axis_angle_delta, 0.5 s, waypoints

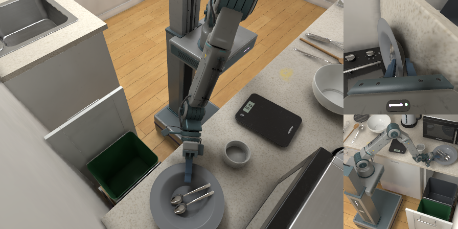R 409 -564 937, 56 -67 -48, -32 37 -87, 26. Camera 537 -751 1642, -41 39 -83, 70 71 -1

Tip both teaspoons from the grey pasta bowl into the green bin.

position: 0.2 -0.2 0.0; rotation: -0.74 -0.30 -0.61 0.1; gripper: 0.0
